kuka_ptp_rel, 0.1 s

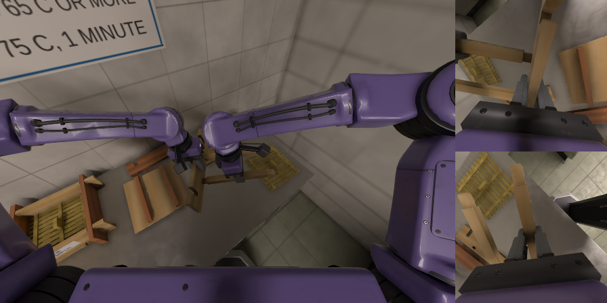R joints 131 14 65 111 -27 -98 21, 370 -39 1061, 0 -26 -96, -100 0 0, 21. L joints 134 43 51 122 -40 -67 79, 413 100 1043, 0 -26 -97, 0 97 -26, 18. Torso joints 786. Base. Head 0 52. Camera 126 0 1495, 62 0 -78, 0 -100 0

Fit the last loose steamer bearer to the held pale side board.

R: PTP_REL {A1 -0.17, A2 -0.85, A3 0.07, A4 -0.66, A5 0.12, A6 0.16, A7 0.06}
R: GRIP(0.2)
L: GRIP(0.0)
